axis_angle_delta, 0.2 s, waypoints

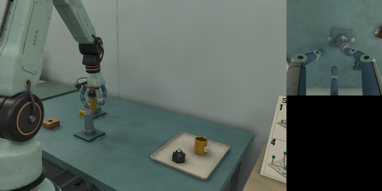R 404 109 1001, 7 2 -100, 53 85 6, 59, tips 0 -38 147, 32 19 147, -32 19 147. Base. Camera -324 -554 1349, 82 48 -30, 51 -86 1

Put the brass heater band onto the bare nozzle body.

position: 2.5 -10.9 0.5; rotation: -0.20 -0.56 0.80 17.2; gripper: 5.9; thumb: 0.0 0.0 0.0; index: 0.1 0.0 0.0; middle: 0.0 0.0 0.0
base: 0.1 0.0 0.0
